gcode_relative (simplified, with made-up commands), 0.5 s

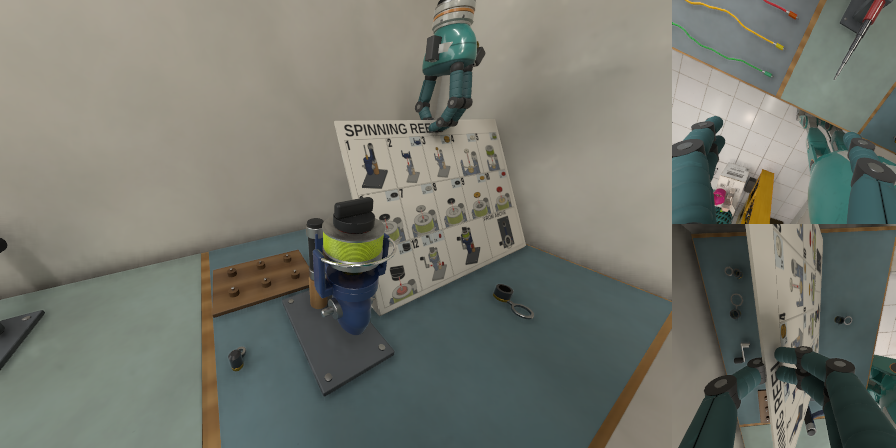R 354 -526 254, -5 2 -100, -95 30 6, 0, tips 0 -15 148, 12 -1 138, -12 -1 139. L 290 343 338, 1 0 -100, 10 -100 0, 126, tips 0 75 145, 12 -74 147, -12 -74 147. Base. Head -46 26. Camera 172 -66 273, 63 -65 -43, -72 -70 0

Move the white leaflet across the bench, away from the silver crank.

T1 G91 G1 X-38.7 Y12.5 Z18.9 A0.0 B0.0 C0.0 S0.2
